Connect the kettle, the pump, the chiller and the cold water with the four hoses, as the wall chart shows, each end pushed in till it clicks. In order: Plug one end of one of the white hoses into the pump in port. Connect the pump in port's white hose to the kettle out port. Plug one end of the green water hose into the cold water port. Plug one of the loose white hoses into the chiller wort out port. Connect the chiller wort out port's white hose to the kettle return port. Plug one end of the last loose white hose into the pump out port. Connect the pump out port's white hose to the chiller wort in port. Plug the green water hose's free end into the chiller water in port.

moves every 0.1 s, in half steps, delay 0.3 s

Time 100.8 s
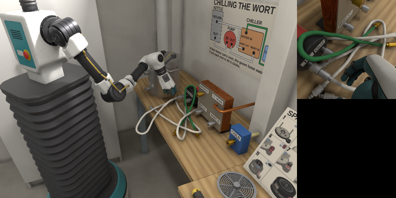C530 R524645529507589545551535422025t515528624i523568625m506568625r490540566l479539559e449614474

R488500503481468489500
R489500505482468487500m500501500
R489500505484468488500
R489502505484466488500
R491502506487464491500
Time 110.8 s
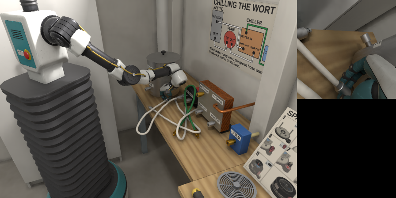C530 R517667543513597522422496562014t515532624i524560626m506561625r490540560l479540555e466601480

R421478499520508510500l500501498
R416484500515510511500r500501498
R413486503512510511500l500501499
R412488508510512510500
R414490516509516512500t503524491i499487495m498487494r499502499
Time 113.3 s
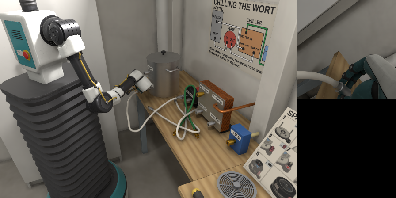C530 R477660562510587549457459581014t514531624i524559625m506561625r490543556l478542551e436618458

R506498505t505528489i498487495m499486494
hold
hold
Rm500487494
Rt505530488i497486494m500486493
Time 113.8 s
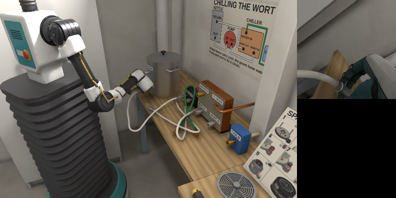C530 R478660563510587549457459581014t515531624i524559625m506560625r490543556l478542551e437618459

R500498503500506500500t506534485i497483493m500484492
R502498507501510498500t505532486i497485494
R503498510501512496500t506535484i497483493m499483491
R506498509501510496500
R505496506501508498500
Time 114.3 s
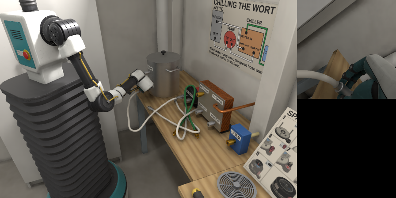C530 R479660563511587549459459582013t515531624i524559625m507560625r490543556l478542551e436618459

Rt504535484m497484492
hold
hold
R500498503t504530487i498485494m499486493
R497498500500498497500t502513496i499494498m500494497
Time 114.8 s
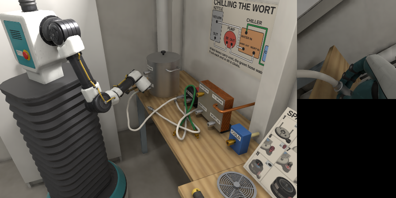C530 R479660564515586548464459584013t516532624i523559625m507560625r490543556l478542551e434619459

R488500496501490498500t500499500i500501500m500501500
R478502489500482500500t500497500i499503500m500503500
R466504482499474502500t501496500i500505500m500505500
R463506480500472500500t501495500i500508500m500507500r500498504l501498502
R471504486500478500500r500499504l500499503
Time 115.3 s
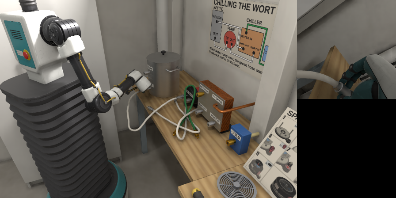C530 R478661563514586550460459582017t514529625i524560625m507561625r490543556l478542551e435618458

R483502493500486500500t500499500r500498507l501498506
R492500497i500501500r500500504l500499504
Rr500500503
Rr500500502l500500502
Rt500506500i500496500m499496500r500499503l501499503
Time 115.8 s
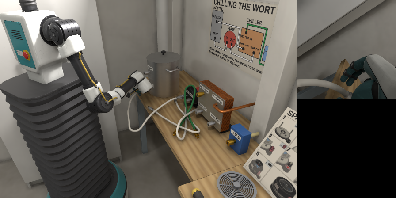C530 R471662560505586551445459573029t515525624i523569625m507569625r490541562l478540556e437618457

Rr500499503
Rt500505500i500496500m500496500
Rt500505500i500495500m500496500
Rt500505500m500496500
Rt500505500i500495500m500496500
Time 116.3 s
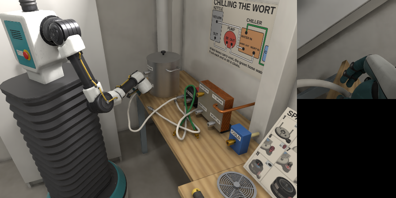C530 R471662559505586551445459573019t515530625i523564625m506564625r490540566l479539560e437618457

Rt499506499i500495500m500495500
Rt499506499i500495500m500496500
Rt500506499i500495500m500495500
Rt500502500i500494500m500495500
R500496503i500493500m500495500
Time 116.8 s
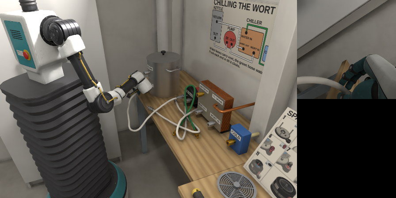C530 R471662559505586551445459573009t515534625i524558626m506558625r490540566l479539560e437618456

R508494506i500492499m500494499
R517490510i499492498m500493499
R522488514i499495499m500493499
R525488516t498507498i498495498m500497498
R525492516501500498500t498521494i496489496m499491495r500500499l500501499
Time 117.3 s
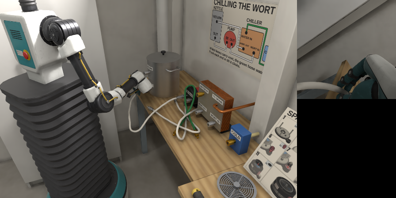C530 R472662560504586551445459573008t517531626i525553627m507555627r490540566l479539560e438617457

R525494516t499534486i494483493m498484491r500500497l501500498
R523494517t500543479i493478490m497479488l501500497
Ri492479490r500500497l501500497
R511500505r500500497
R500500500r500500497l501500497
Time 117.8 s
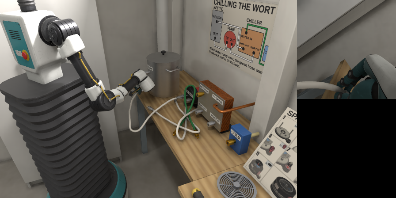C530 R474660561503586551445459573005t521532626i526551626m503554627r490540564l479539558e441617460

R492500497r500500497
R485500494r500501497l500500498
R485502494r500501497l500501498
R486502495
R486500495r500501498
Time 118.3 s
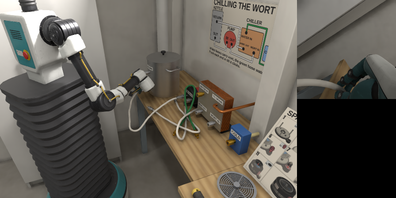C530 R474660561505586552445459573004t521534625i525553627m506554627r490540559l479539554e439617458

Rl500501499
hold
Rr499501499
Rt499539480m499481488l500501500
R492502497t498528487i495487494m499489492r500500501l500500501
R497502500t495506496i499504499m501505497r500499504l501499503
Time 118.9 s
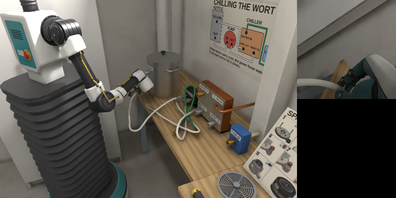C530 R473661561505585552445459573004t521534625i525553627m506553627r490542557l479541552e438617457

Rt494490499i499516499m501516499r500498508l501498507
R495496496t494486500i500517499m502517500
R495480489t496485501i500515499
R497464483500502500500t499493500i500506499m500505500r500500502l500500502
R495450484500510500500t500499500i500501500m500500499r500500502
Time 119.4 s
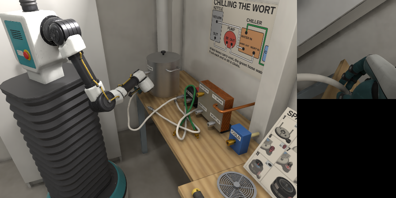C530 R473661560504586551445459573024t516528624i524566626m506567625r490540564l479539558e439617458

R491446488500516500500m500499500
R491446496500520500500
R492452501500520500500i500499500
R492462504500518500500
R495472504500516500500
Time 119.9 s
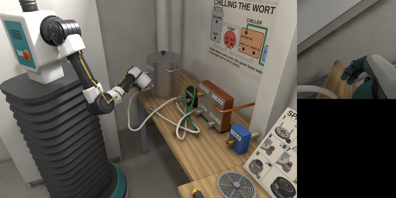C530 R472648557510586550454459579035t515522624i524572625m507572625r490540566l479539560e438615449

R496484502
hold
R499498502
hold
hold
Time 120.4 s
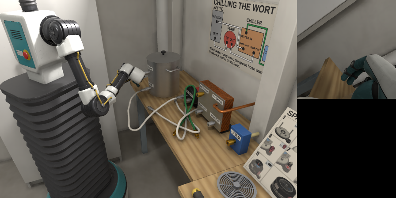C530 R471644557515586549461459583035t515522624i524571625m507571625r490540566l479539560e433616448

hold
hold
R499498504
hold
R499498502
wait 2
B500500497
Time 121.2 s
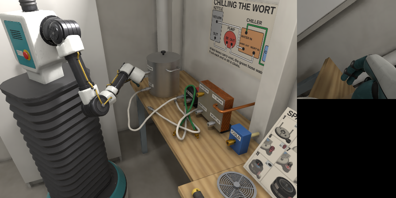C530 R472644557515586549461459583035t515522624i524571625m507571625r490540566l479539560e433617448

B500500486
B501499471
B501499456
B501499444
B501499434
B501499429
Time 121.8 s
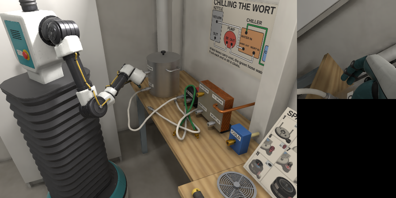C530 R477644550518586548468459585035t515522624i524571625m507571625r490540566l479539560e430617444

B501499427
B501499430
B501499434
B501499442
B501499455
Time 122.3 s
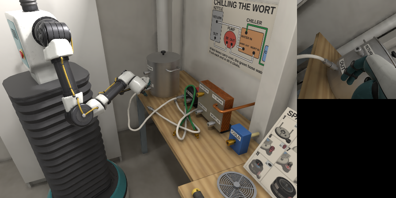C530 R488644521530586542490459591035t515522624i524571625m507571625r490540566l479539560e416617431

B500499469
B500500484
hold
hold
hold
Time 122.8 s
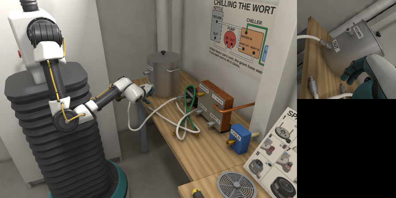C530 R491644504536586537504459591035t515522624i524571625m507571625r490540566l479539560e407617425

hold
hold
R504496499501508504500t500505500i500495500m500495500
R509492497505518509500
R513490496508526513500t500505500
R515490494510530514500t501507498i500497499m500496498r500500499l500500499
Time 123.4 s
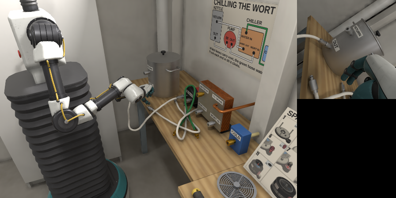C530 R492644504535586536506459591033t515523624i524570625m507570626r490540566l479539560e407617425

R517490495510532514500t501500500i500499500m500499500r500501500l501500500
R517490493512532514500t500499500r500501500l501500500
R517490493512532512500i500501501r500500501
R517492493513532510500m500501500
R517492493515532510500
